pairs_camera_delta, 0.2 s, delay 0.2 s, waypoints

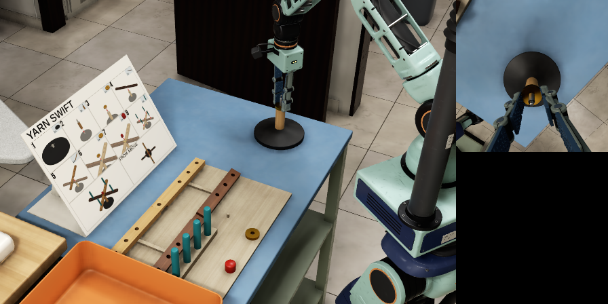R 155 -147 1914, 0 79 61, -45 -55 70, 32. Base. Camera 1191, 1 -79 -62

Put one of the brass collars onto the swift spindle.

position x=+0 y=-1 z=+0 grip=+13 | base forward=-1 left=+0 turn_left=+0.0
